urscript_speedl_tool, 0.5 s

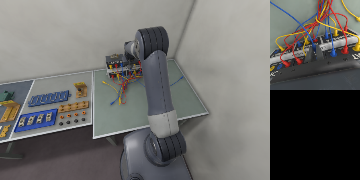R -38 608 651, -5 97 25, -98 0 -21, 11. Base. Camera 753, 0 82 57, 100 0 0

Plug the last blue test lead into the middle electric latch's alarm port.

speedl(in_tool([-0.030, 0.003, 0.025, 0.00, 0.01, 0.02]), a=5)
rq_move(255)
set_base([0.000, 0.000, 0.000])
